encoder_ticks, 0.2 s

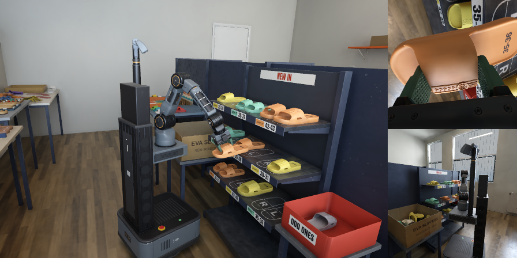R joints 77 19 114 34 41 4, 226 -416 860, 40 -10 -91, 87 -26 41, 70. Torso joints 387. Base. Camera -833 -1420 1375, 60 75 -27, 78 -62 3
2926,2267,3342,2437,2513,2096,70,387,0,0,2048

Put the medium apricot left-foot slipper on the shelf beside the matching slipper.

2862,2316,3283,2434,2494,2159,60,387,0,0,2048
